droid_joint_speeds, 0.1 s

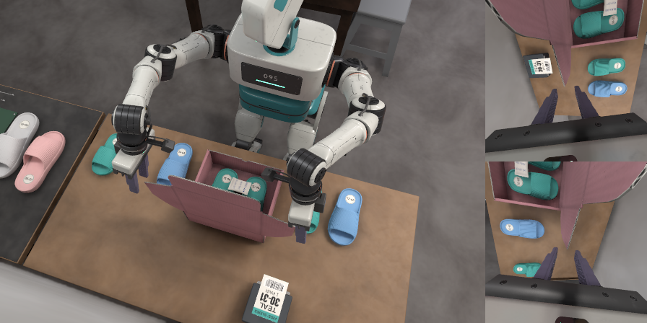R joints 123 11 -101 32 -81 106 -73, 621 -229 282, 21 -13 -97, 98 3 20, 43. L joints 123 14 -99 38 -82 108 -65, 606 230 282, 19 15 -97, -98 -4 -20, 44. Torso joints 194. Base. Camera 870 191 1178, -40 -17 -90, -33 94 -3

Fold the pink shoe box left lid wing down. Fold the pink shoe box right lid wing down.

[-0.07, -0.25, 0.02, -0.07, 0.02, -0.01, 0.18, 0.66, -0.07, -0.16, 0.06, 0.07, 0.03, -0.07, 0.17, 0.66, 0.000, 0.000, 0.000, 0.00]
